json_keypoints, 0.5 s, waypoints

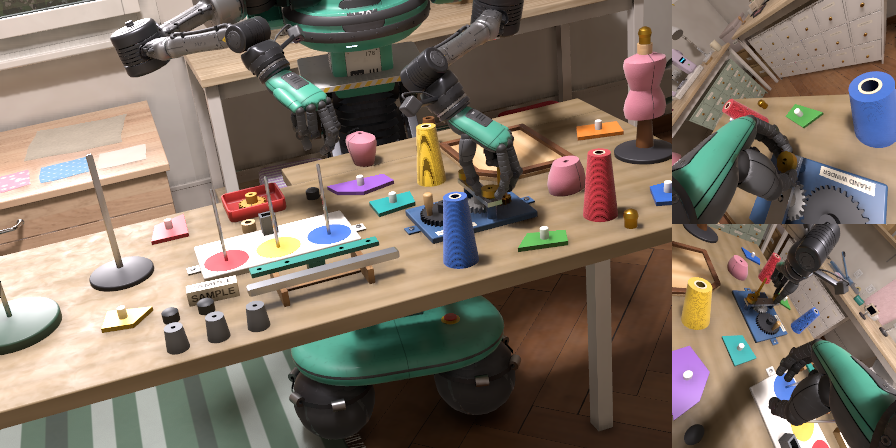R 517 -135 140, 0 0 -100, 71 71 0, 30, tips 15 24 125, 24 69 125, 6 69 126, -10 40 66, -22 39 60. L 665 128 64, 0 -1 -100, -57 -82 1, 21, tips 15 -30 124, 23 -66 125, 5 -65 125, -10 -40 63, -21 -40 56. Camera 2001 -187 671, -91 4 -42, 11 98 -14
{"right": {"points": [517.4, -135.0, 260.2, 499.3, -152.8, 140.3, 534.6, -117.6, 140.1], "thumb": [15.4, 24.4, 124.8], "index": [23.6, 69.3, 124.9], "middle": [5.9, 69.1, 125.8], "ring": [-9.9, 40.3, 66.1], "little": [-21.7, 39.0, 59.8]}, "left": {"points": [664.7, 129.6, 184.3, 653.1, 111.4, 64.5, 676.6, 144.9, 64.1], "thumb": [15.5, -29.7, 123.6], "index": [23.3, -66.2, 125.0], "middle": [5.4, -65.1, 125.1], "ring": [-10.0, -39.9, 62.9], "little": [-21.4, -39.6, 56.4]}}

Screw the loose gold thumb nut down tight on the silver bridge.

{"right": {"points": [518.1, -134.2, 259.3, 499.6, -152.5, 139.4, 535.7, -116.4, 139.2], "thumb": [15.1, 23.9, 124.3], "middle": [6.7, 69.1, 125.2], "ring": [-9.9, 40.3, 65.6], "little": [-21.5, 39.0, 59.9]}, "left": {"points": [663.2, 129.9, 186.3, 649.8, 129.6, 66.3, 676.0, 127.0, 66.3], "thumb": [17.6, -52.7, 115.3], "index": [21.4, -53.3, 121.1], "middle": [5.4, -53.5, 120.5], "ring": [-9.9, -39.9, 58.2], "little": [-21.0, -40.4, 53.0]}}
